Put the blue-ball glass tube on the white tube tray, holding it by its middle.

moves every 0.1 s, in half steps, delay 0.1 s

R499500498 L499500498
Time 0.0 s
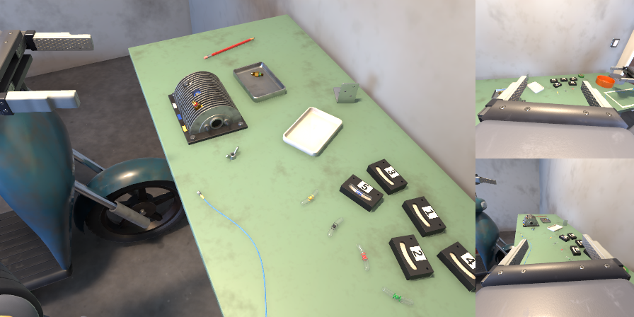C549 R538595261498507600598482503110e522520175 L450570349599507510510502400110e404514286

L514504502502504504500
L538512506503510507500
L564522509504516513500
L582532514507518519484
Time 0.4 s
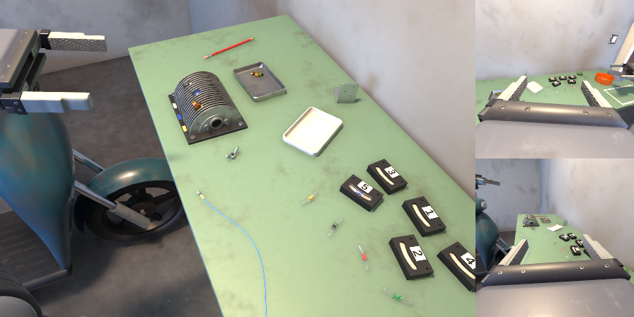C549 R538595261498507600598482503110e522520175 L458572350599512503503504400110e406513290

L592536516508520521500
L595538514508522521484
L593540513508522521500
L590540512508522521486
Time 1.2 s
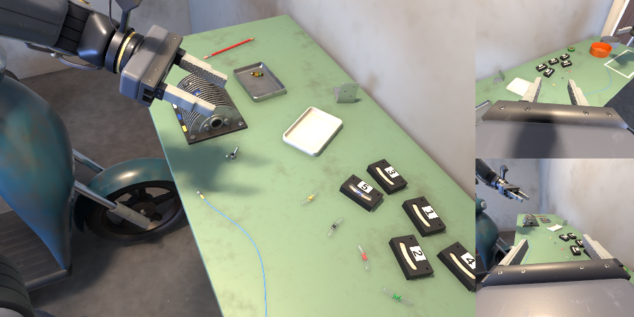C549 R538595261499507600598482503110e522520175 L498590356587543474467510406053e429516312

L584548508507520519500
L588552507507522519486
L584552504508522521500
L582552505508520521493
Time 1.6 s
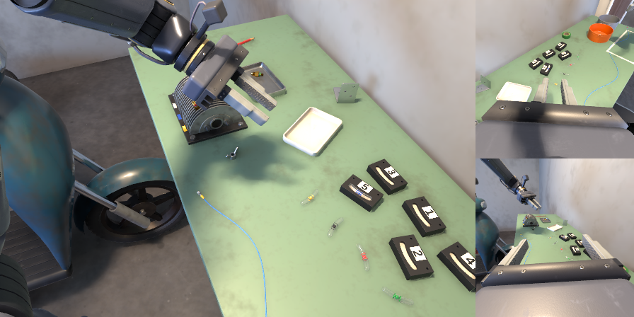C549 R538595261498507600598482503110e522520175 L516601358574556463451508413025e447522321

L581554503508520521500e594546524
L580556504507522519500e596554520
L579558502509522518500
L579560502510522520500
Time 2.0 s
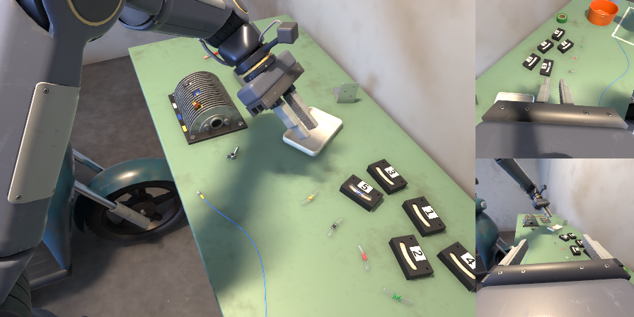C549 R538595261498507600598482503110e522520175 L534614359558568456436504423018e467533326

L569552500506518517500
L555542498504514513500
L530528499504508509500
L513510498504504503500
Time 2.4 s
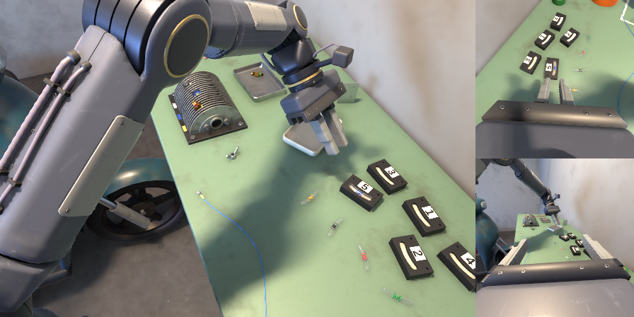C549 R538595261498507600598482503110e522520175 L546624359545576453428499431018e480545328

hold
hold
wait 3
L496496500
hold
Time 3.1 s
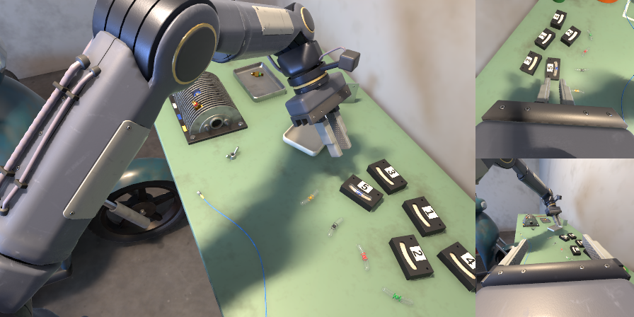C549 R538595261498507600598482503110e522520175 L546624359545576453427500431018e480545328

hold
hold
L517514476
L536530454
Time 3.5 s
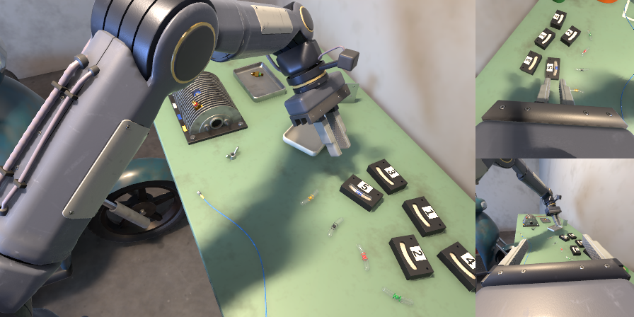C549 R538595261498507600598482503110e522520175 L547625357545576453428500431018e480545327

L542542444
L537546449
L527542463
L516534477
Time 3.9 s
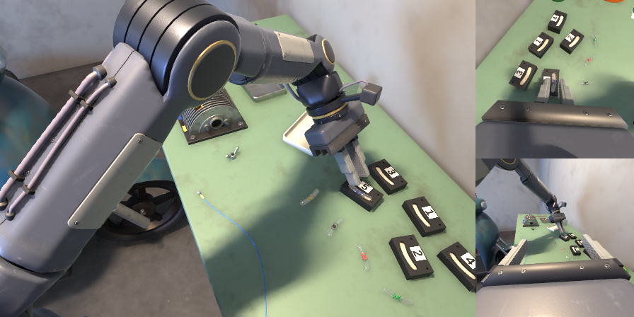C549 R538595261498507600598482503110e522520175 L555633348545576453427500431018e485547325

L506524490
L502516495
L499508498
hold
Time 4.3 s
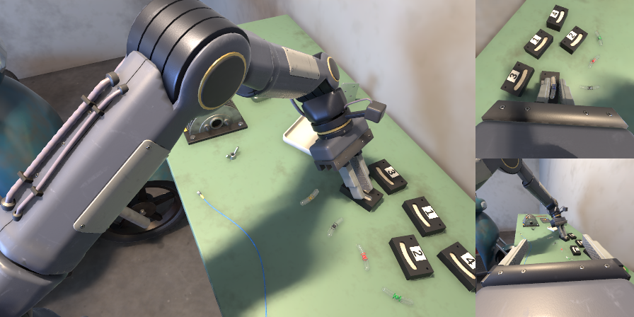C549 R538595261498507600598482503110e522520175 L557638346545576453428500431018e487550324

hold
L499500498500500500497
hold
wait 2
L497500499500502500497
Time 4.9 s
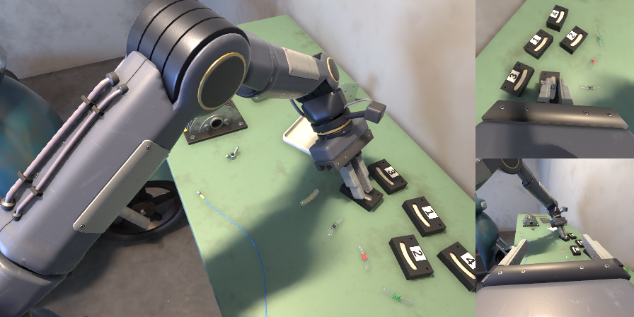C549 R538595261498507600598482503110e522520175 L557638346545576453428500431015e487550324

hold
L497500499500500500497
hold
L499500498500500500497
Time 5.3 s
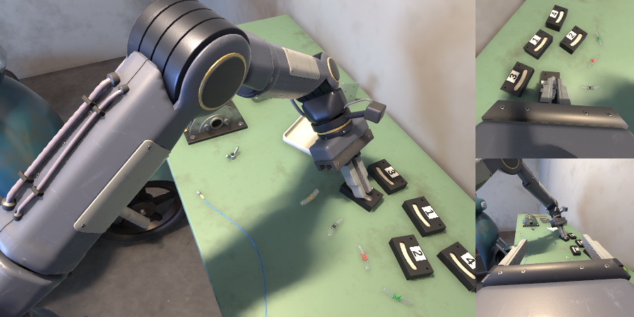C549 R538595261498507600598482503110e522520175 L557638346545576453427500431009e487550325

hold
hold
hold
L496488502
L496476506500498500500
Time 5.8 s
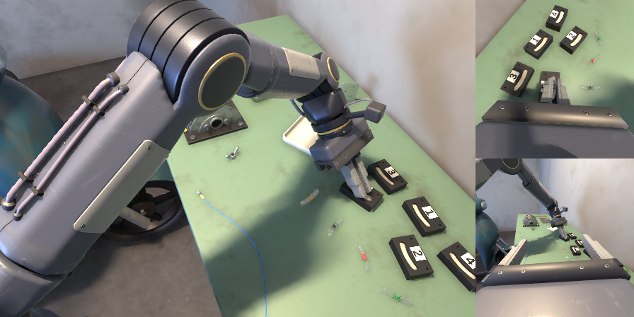C549 R538595261498507600598482503110e522520175 L557638346545576453427500431008e487550325

L491462522500494500500
L484454541500486500500e487484500
L474458570500474500500
L468466591500466500500
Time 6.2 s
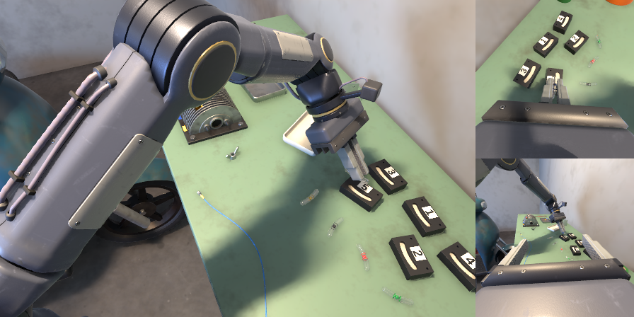C549 R538595261498507600598482503110e522520175 L554629355549576458435500424008e483546325

L462482605500462500500
L461496608500460500500
L461512608500460500500
L463522602502462499500
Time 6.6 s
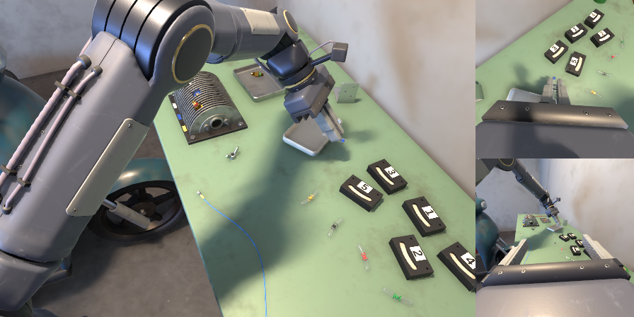C549 R538595261498507600598482503110e522520175 L546628378559576473460499409008e478548332

L469530579502470499500
L478532555500476500500
L489522528500486500500
hold
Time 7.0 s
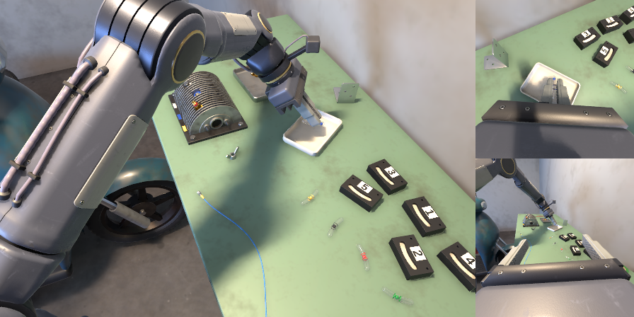C549 R538595261498507600598482503110e522520175 L541634391563576484476499403008e476553337

hold
hold
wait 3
L501498497
hold
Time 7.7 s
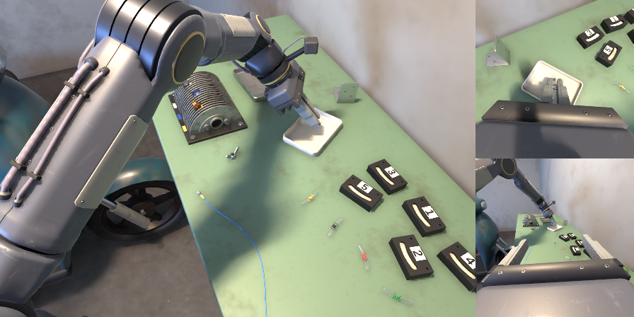C549 R538595261498507600598482503110e522520175 L541634391563576484476500403008e476552337

hold
hold
L499512498e509510500
L499526498
L499526498
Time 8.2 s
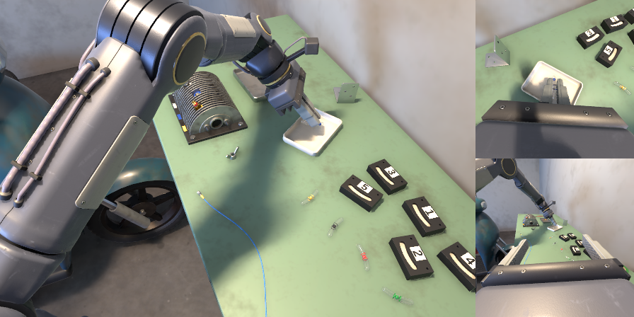C549 R538595261498507600598482503110e522520175 L541636390563576484476500403008e477554337

L497518499
L497510499
L497504499500500500519
hold
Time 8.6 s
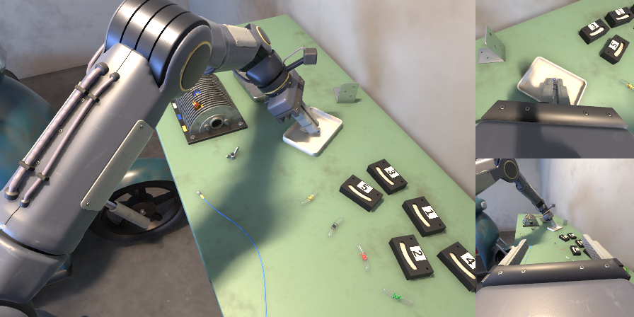C549 R538595261498507600598482503110e522520175 L541640391563576484476500403008e478556338

hold
hold
hold
hold
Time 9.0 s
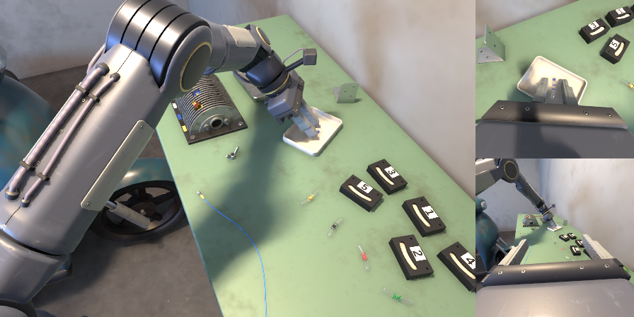C549 R538595261498507600598482503110e522520175 L541640391563576484476500403027e478556338

L495472498501500502503
L489444501501500502534
L473416504503500501500
L455410508502500504540
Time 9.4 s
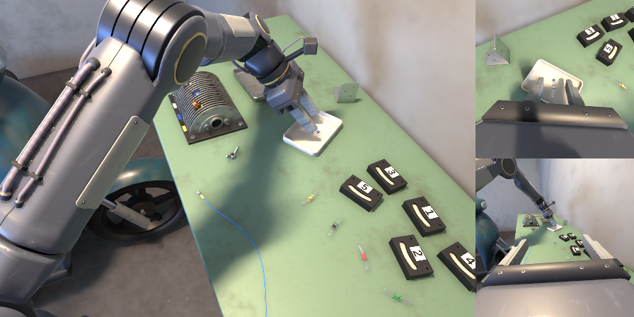C549 R538595261498507600598482503110e522520175 L539630391562577485476500403058e475549335

L443414512502500504530
L442426512
L460456508501500502500
L485486501
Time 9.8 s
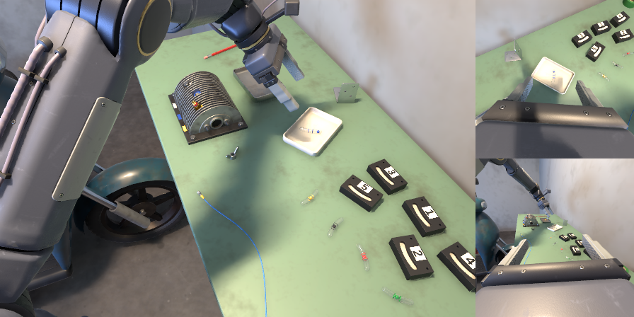C549 R538595261498507600598482503110e522520175 L528615394561578486477501403088e468541333

L499500498498500501500
hold
L499498498
hold
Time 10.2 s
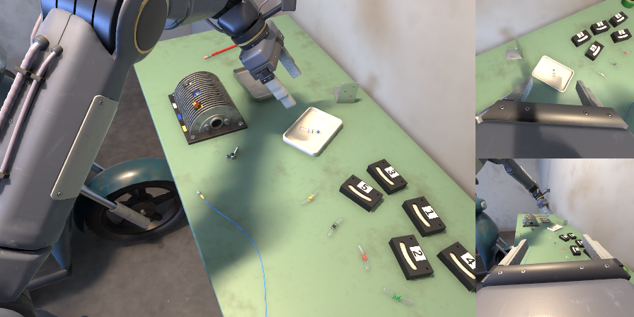C549 R538595261498507600598482503110e522520175 L528616394561578485477500403088e468541333

hold
hold
hold
hold
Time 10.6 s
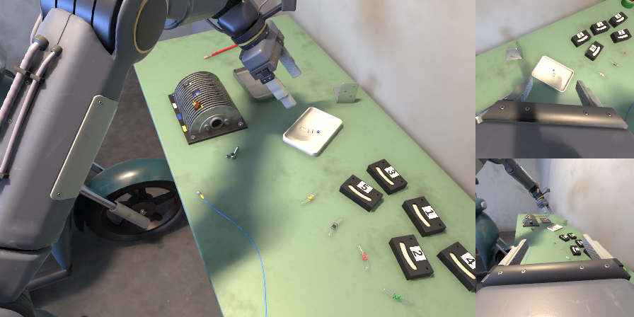C549 R538595261498507600598482503110e522520175 L528615394561578485477500403088e468541333

hold
hold
hold
hold
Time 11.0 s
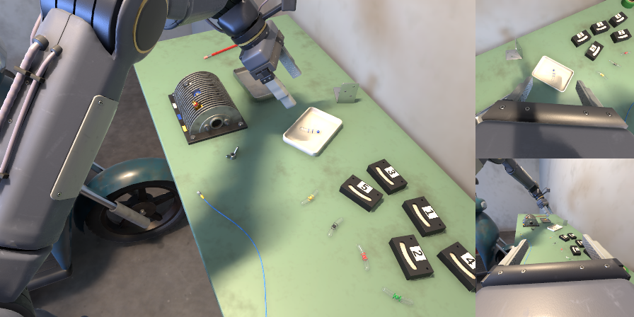C549 R538595261498507600598482503110e522520175 L528615394561578485477500403088e468541333

done
